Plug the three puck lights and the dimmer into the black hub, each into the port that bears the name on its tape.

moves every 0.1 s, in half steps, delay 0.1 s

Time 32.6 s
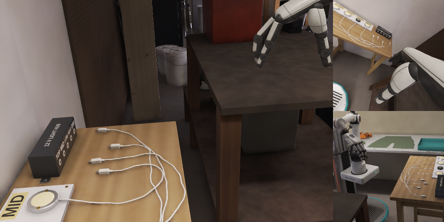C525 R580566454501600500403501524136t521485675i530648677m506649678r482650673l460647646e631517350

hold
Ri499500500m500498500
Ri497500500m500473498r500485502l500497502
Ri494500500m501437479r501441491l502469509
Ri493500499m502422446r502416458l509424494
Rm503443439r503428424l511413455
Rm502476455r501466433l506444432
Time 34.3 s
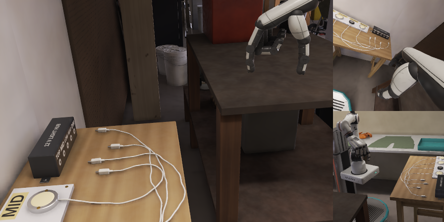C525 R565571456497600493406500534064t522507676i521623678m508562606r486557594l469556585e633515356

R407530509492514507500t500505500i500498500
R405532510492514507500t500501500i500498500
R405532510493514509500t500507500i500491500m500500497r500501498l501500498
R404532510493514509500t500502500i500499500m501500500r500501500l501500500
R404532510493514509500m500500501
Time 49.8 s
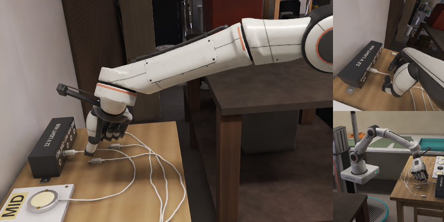C525 R444618441460592499496500600009t524545654i525589656m509561603r486557590l469557582e573533386

R537530497499486496500r500500503
R523528498499490498500r500500503l500499502
R515520499499492498500
R508510499r500500501
hold
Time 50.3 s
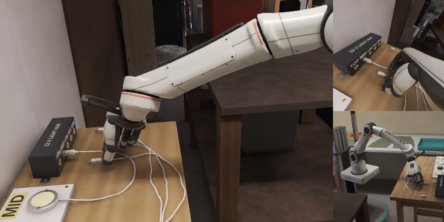C525 R450624440462592494487500599009t524545654i525588656m509561605r486557594l469555585e578530386

R502498499500500500500
hold
R500500500t500502500i500497500
R494508500t500505500i500495500
R489520500502500499500
R491520499i501495500
R497512499t500502500i501495500
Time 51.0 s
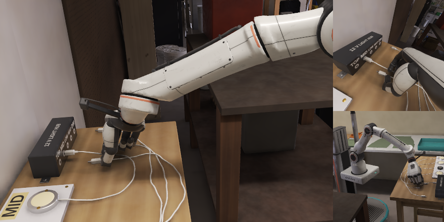C525 R448628440463593495487500599002t525549654i525584656m509561605r486557594l469555585e575532386

Rt500502500
Rt500503500i500496500
Rt500504500i500501500
R501504497t500504500
Rt500504500
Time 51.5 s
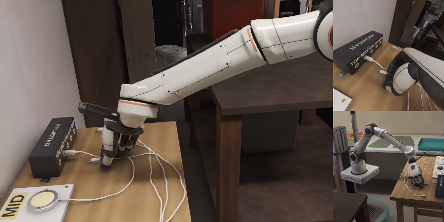C525 R448628440463593496487499599000t525552655i526580656m509561605r486557594l469555585e575532387

Rt500504500i499501501
Rt500504500i499501501
Rt500500499i500499500
Rt501504497i501495498m500500498r500500497l501501497
Rt501508495i501491496m500499495r500500496l501501496
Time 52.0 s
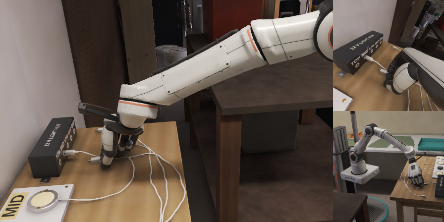C525 R448628440463593496487499599000t524556655i526582656m509561605r486557594l469555585e575532386

R502502499t501510495i501490496r500500496
R502494499i502491496m500500495r500500496l501501496
R502484499m500500495r500500496
R500468500r500500496l501501497
R498456507498502501500m500500496r500501496l500501497
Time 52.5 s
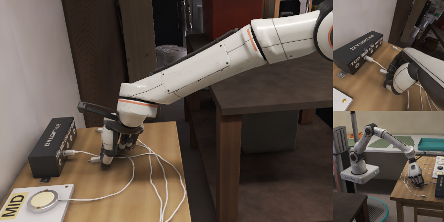C525 R448626440463593495487500599000t524556655i526581656m509561597r486557587l470557579e576531386

R494452524m500500496r500501496l500501497
R486458543501502502500
R478472566501502502500m500501496r499501496l500501497
R473490576499502503500
R471498583499504503500
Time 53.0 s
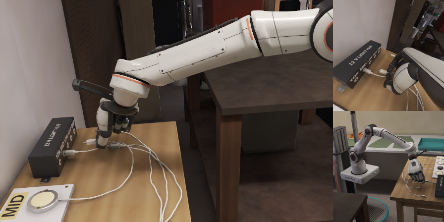C525 R444616451462592496489500599000t524556654i526581656m509562591r486558582l469559574e572535392

R471498583m500502498r500502498l500501498
R474500574501502504500
R476504567501504504500
R483512551501504504500
R487522535
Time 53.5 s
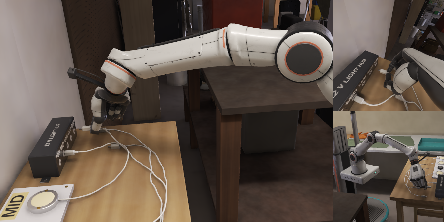C525 R436618472461592496492501600000t524556654i526581656m509564589r486560579l469560572e563548401

R494520517501502504500
R498516507
R503506501
hold
hold
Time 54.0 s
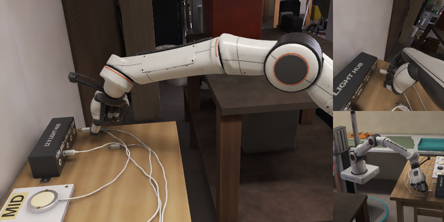C525 R435622475460591496493501600000t524556654i526581656m509564589r486560579l469560572e562550402

hold
hold
hold
R501498497
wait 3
R497498499500504500500
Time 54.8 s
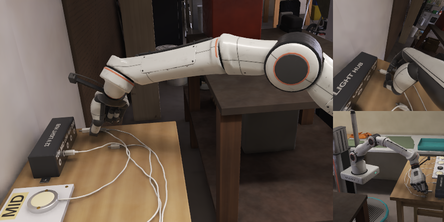C525 R434622475460591497493500600000t524556654i526581656m509564589r486560579l469560572e561550402

R493496498502510499500
R492498496502510499500
R493498498501508502500
R491498499
R491498499
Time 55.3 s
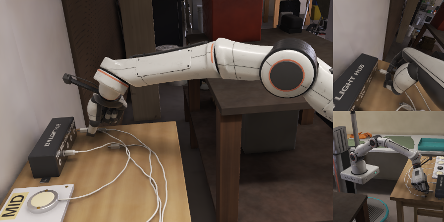C525 R432622475459591500500500600000t524556654i526581656m509564589r486560579l469560572e558554402

R491496499
R493496498
R493498498
R490498497
R488494496500500500500
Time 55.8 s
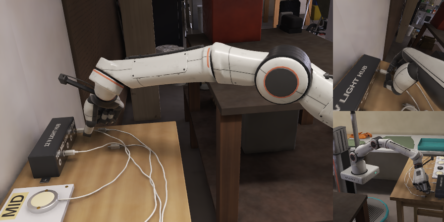C525 R430622475459591500500500600000t524556654i526581656m509564589r486560579l469560572e556557402

R485494495
R483496496
R481496494
R483498494
R485498493
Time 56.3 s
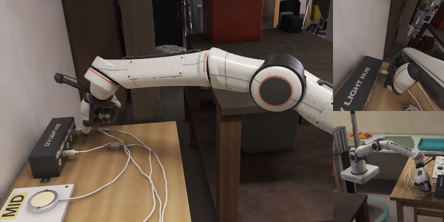C525 R427621475460591500500500600000t522556654i526582656m509564589r486560579l469560572e554562402

R488498496
R491498499
R500498500t507510495r499501500
R510498498
R515498499t506511495
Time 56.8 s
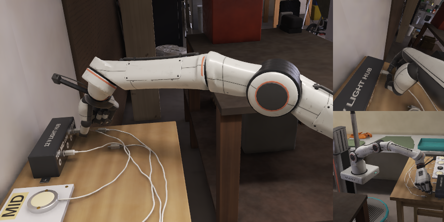C525 R426622475459591500500500600000t520555654i526582656m509564589r486560579l469560572e553563403

R516498498
Rt501509496i501491496
Rt500508496i501492496
hold
hold
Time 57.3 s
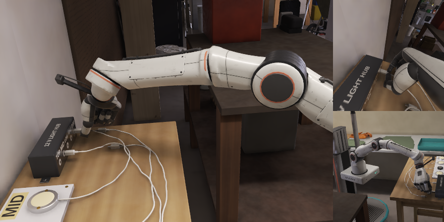C525 R428622474459591500500500600000t524556654i526581656m509564589r485561579l469560572e555559402

Rt501508496
Ri502492496
hold
R500498500t500504498i500496498
R493498498t499500500i499500500
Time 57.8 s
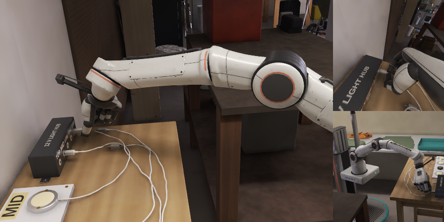C525 R428622475459591500500500600000t523556654i526581656m509564589r485561579l469560572e555559402

R493498498t500499500i500501500
R497498499t501498500i500502500
R506498498t501497500i500503500
R513496500t500496500i499503500
R517490500t501491500i499506500m500499506r500498505l501498504
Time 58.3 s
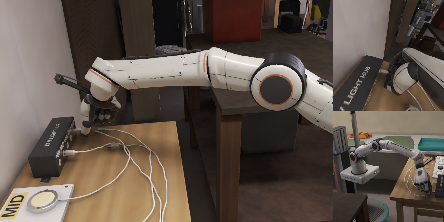C525 R428622474459591500500500600000t523553654i526585656m509564589r485561579l469560572e555559402

R521480499i499504500m500499508l500499505
R533474492m500499508r500498510l501497508
R549474482m499500509r500498507l500499504
R565480467499502498500m499500508r500500505l502497505
R577490454500504496500m500498505r500500503l501498504
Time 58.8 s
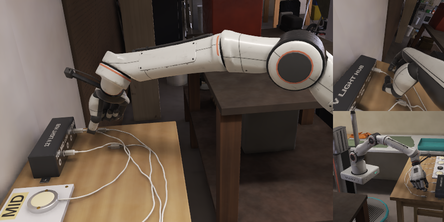C525 R439617471459591500500500600009t524545654i525589657m509562602r486558590l469557580e565544398

R584500450m500500503r500500503
R584504450499502496500m500500502l500500503
R571514456499502496500r500499502
R554530467498502494500
R535536479498502494500
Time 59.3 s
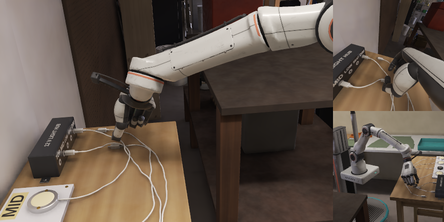C525 R458620459461592501502499600009t524545654i525589657m509561605r486557593l469555585e580529391

R519530489499502496500
R511518494
R506508498
hold
hold
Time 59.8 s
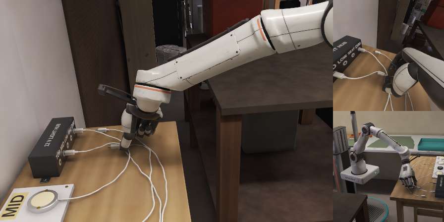C525 R461625458462593501503500600009t524545654i525589657m509561605r486557594l469555585e580529390

hold
R508494499
R517492500
R525494499
R529500498
R523510498
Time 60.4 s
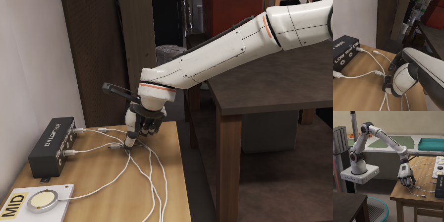C525 R465624457462593501503500600009t524545654i525589657m509561605r486557594l469555585e584527389

R515516499
R506516500
R503512501
R494506500
R485500499
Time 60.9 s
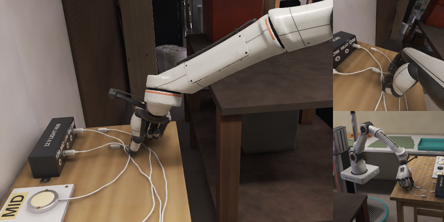C525 R467628458462593501503500600009t524545654i525589657m509561605r486557594l469555585e583527390

R474498499i500499500
R470500500
R468498501
R468498501
R468498501
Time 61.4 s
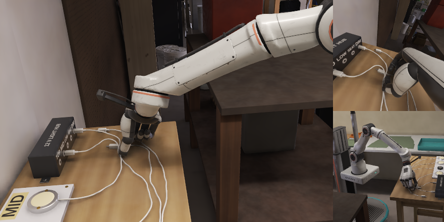C525 R459628458463593501503500600009t524545654i525589657m509561605r486557594l469555585e578530391

R468498501
R468496501
R468498501
R472498500
R481498501
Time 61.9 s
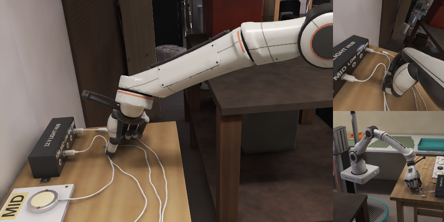C525 R449628458463593501503500600009t524545654i525589657m509561605r486557594l469555585e570537392

R500498500
R517498500
R532498499
R538498499
R536498499
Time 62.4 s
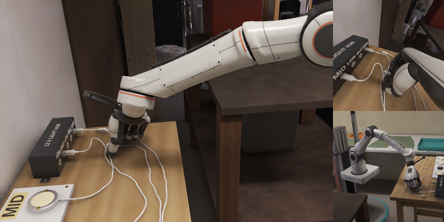C525 R454628458462593501503500600009t524545654i525589657m509561605r486557594l469555585e574534391

R532498499
R523498500
R517498500
hold
hold
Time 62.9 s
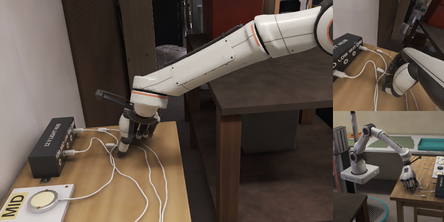C525 R459628458462592501503500600009t524545654i525589657m509561605r486557594l469555585e578531391

hold
R497498499499504498500
R492498501500506500500
R487500500500508500500
R485500501500510500500
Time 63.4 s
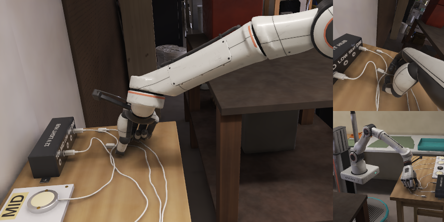C525 R457628458463593503507500600009t524545654i525589657m509561605r486557594l469555585e575532391

R487498500500510500500
R492498501500506500500
hold
hold
hold
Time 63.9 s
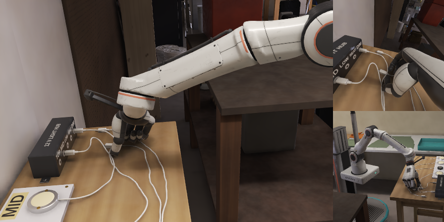C525 R455628458463593504512500599009t524545654i525589657m509561605r486557594l469555585e573535391

R498500501t501505500i501495500
R498502501
R498504501500502500500i500495500
Rt500503500i500495500
Ri500495500
R502502499t500502500
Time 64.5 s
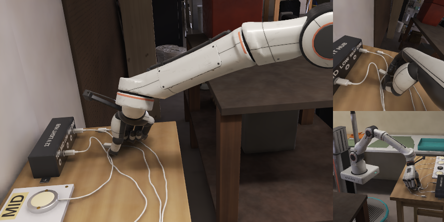C525 R455628459463593505513500599001t525550654i525584656m509562605r486557594l469555585e572535391

Rt500503500i501495500
Rt500503500i501495500
Rt499503500
Rt499504500i500495500
Ri500495500
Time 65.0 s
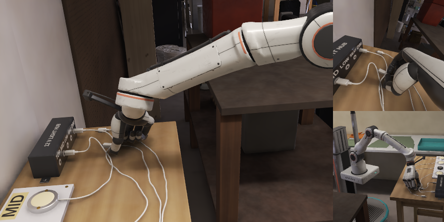C525 R455628458463593505513500599000t525553654i527577657m509562605r486557594l469555585e572535391

Rt499504501
Rt500504500i500501500
Rt499500500i500499499
Rt500503498i501495497m500500499r500500499l501500499
Rt500503498m500500497r500501497l501501497
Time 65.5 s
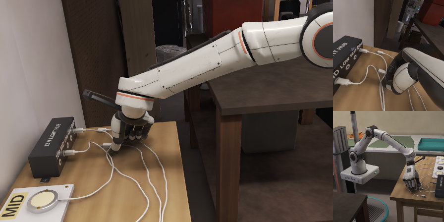C525 R454628458463593505513500599000t525555654i526575657m509562605r486557593l469555585e572535391

Rm500500496r500500496l501501496
Ri501495498m500500496r500501496
Rm500500497r500501497l500500498
Rm500500497l500500498
hold
hold
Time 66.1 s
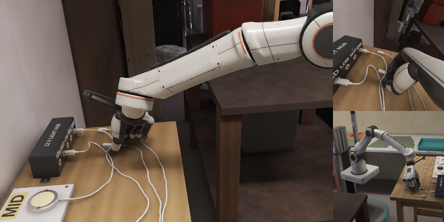C525 R455628458463593505513500599000t525555654i527574657m509562598r486558588l470556579e572535391

R504500499
R504498499t500500499i500501499m500500502r500500501l501500501
R506498498t500494500i499509499m500500503r500500503l500500502
R506496500t499490502i498513500m500500503l500500504
R504494500t499490502i498513500m500500503r500500503l500500502
R504492500t500494500i499507500m500500503r500500503l500500502
R504488499t500497500m500500503l501500502
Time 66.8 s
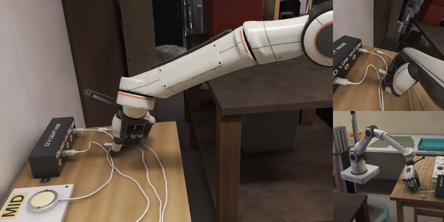C525 R455628458463593505513500599008t524546656i525588656m509562602r486558591l469556583e573534391

R502482499t500499499m500500503r500499502
R500480500t500501500l501499501
R500482500i500499500
Rt500501500
R502494499
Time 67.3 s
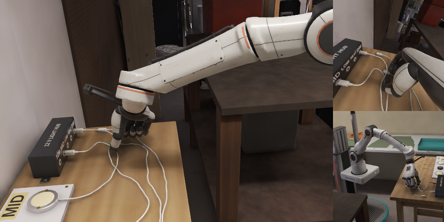C525 R455624458463593505513500599009t524545655i525589656m509562606r486557594l470555585e574534391

hold
hold
R508500504
R515500507500504500500
R523502511500506500500
R523506511501508502500
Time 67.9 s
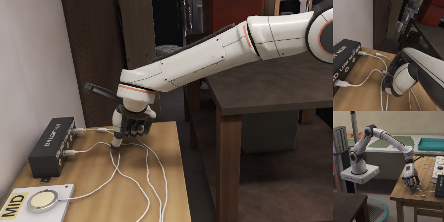C525 R457624459463593505515500599008t524545655i525588656m509562606r486557594l470555585e575533391

R515512507500508500500
R503516501500508500500
R497516499
R498510501500504500500
hold
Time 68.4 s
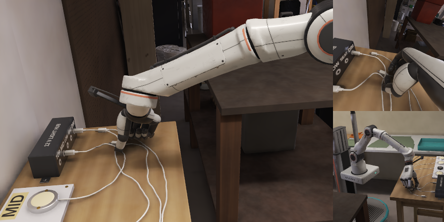C525 R459628461463593508520500598008t524545655i525588656m509562606r486557594l470555585e573534391

hold
R502500499
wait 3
R500502500t500504500i500496500
R498504501
Ri500495500
Rt500503500i500495500
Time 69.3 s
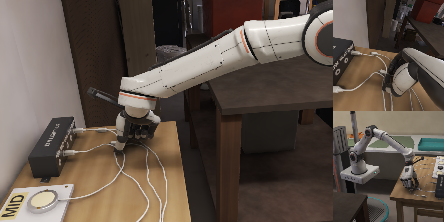C525 R459628461463593508521500598004t524548654i525585656m509562606r486557594l470555585e573535391

Ri501495500
Rt500499500i501495500
Rt500498500i501495500
Ri500495500
Ri500495500
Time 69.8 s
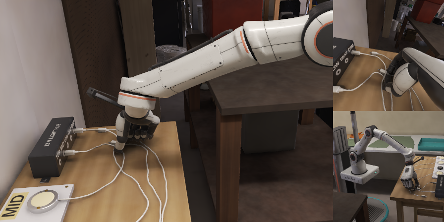C525 R459628461463593508521500598001t525548654i526578657m509562606r486557594l470555585e573535391

Ri501495500
Rt500499501i501495499
Ri501495499
Rt500504500i500498499m499500499r500500499
R502502499t501509498i501495497m500500496r500500496l500501497
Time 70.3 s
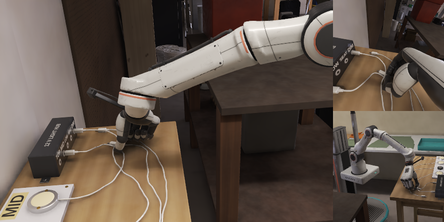C525 R459628461463593508521500598000t525547654i527572657m509562606r486557594l470555585e573535391

Rt501513496i502491494m500499495l501500496
Rt501512496m500500495r500500496l501501496
Ri501491495m500500495r500500496l501501496
Rt501511496m500500495r500500496
Rm500500496r500501496l501501497
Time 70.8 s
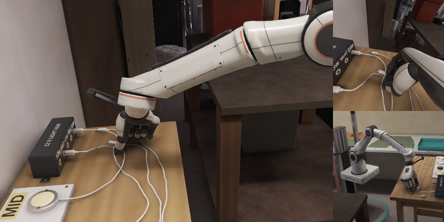C525 R459628461463593508521500598000t525551654i528571656m509562598r486557588l470557579e573535391

R503498501t501511496i502490494m500500496r500501496l500501497
R503494501t501512496m500500496r499501496l500501497
R509490501
R519490499t501510496i502492495m500501496r499501497l500501497
R528492496t500506498i501494497r500501497
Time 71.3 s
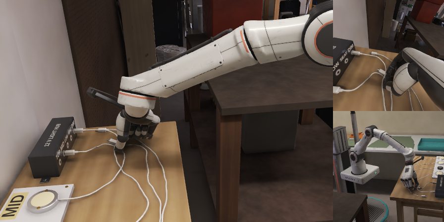C525 R459627461463593508521500598000t525552655i527571656m509562593r486558583l470558575e573534391

R532494494i501495497m500501497r500502498l500501498
R538496494m500502498r500502498
R541498495
R537496495t501507497i501494496r499502499
R533494496i501493495
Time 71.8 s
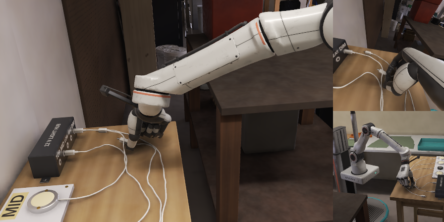C525 R469626460463593508521500598000t524552655i527571657m509564589r486560580l469559572e582528389

R526492497t501509496i501492495
R520492497t501507497i501493496
R512492498t501506498i501494497
hold
hold
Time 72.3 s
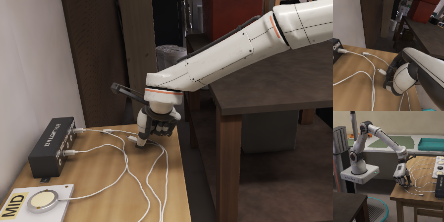C525 R474625459463593508521500598000t524553655i527571657m509564588r485561579l469559572e585526388

R501498497500492500500t501506497
R502498495500484500500
R506502493500476500500i501494496
R504506492500470500500t501508496i501493495
R504510494500470500500t501506497i501494496
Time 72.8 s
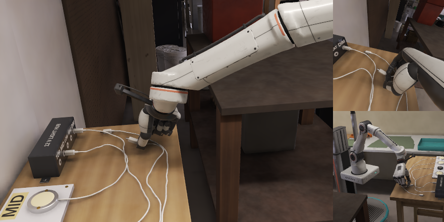C525 R474626457463593503507500600000t524553655i527571657m509564588r485561579l469559572e589524388

R503508497501474502500t501508496i501493495
R503506501501478502500i502492495
R503502501500484500500t501510495i502491494
R503500501500492500500i502490493
Ri501491494
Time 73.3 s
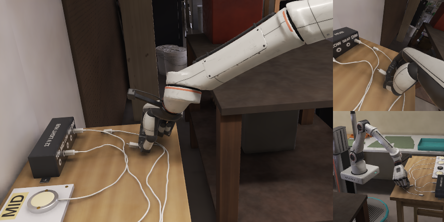C525 R474628457463593495487500599000t524553655i527571657m509564588r485561579l469559572e592523389

Rt501506497i501494496
hold
hold
hold
hold
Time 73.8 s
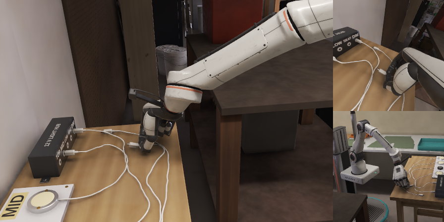C525 R474628457463593495486500599000t524553655i527571657m509564588r485561579l469559572e592523389

R502500499
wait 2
Rt501505498i501496497m500499502r500500501l500500501
R502498499t501500499i500504499m500501505r501497504l501499502
Rt500494501i498513500m500498512r500499507l501498506
R502496499t500492500i498516500m500499509r500498508l501498506
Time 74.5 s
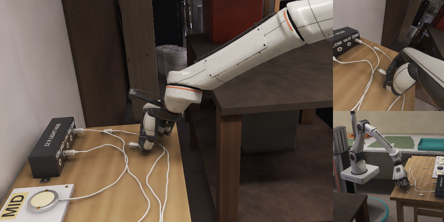C525 R474628457463593495486500599000t525553654i527573656m509564592r486559582l469559574e592523389

R502494499i498513501m500499506r500499506l500498505
R502494499t500495500m499500503r500500503l500499502
R501492497501508502500t500498500m499500503r500500503l500500502
R501490497501516502500m500500503r500500503l501500502
R500490496500518500500m500500503r500500503l501500502
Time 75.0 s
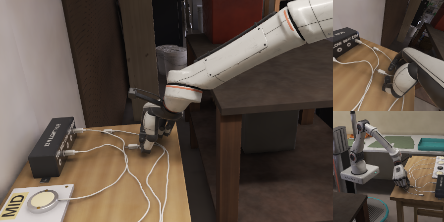C525 R474627456462593497490500600010t524544655i525589657m509563602r486558590l469556581e591522388

R501492497500516500500t500501500i500499500r500500503l501500502
R501494497500510500500m500500502r500499502l500500502
Rm500500502
Rl501499502
Rl501499501
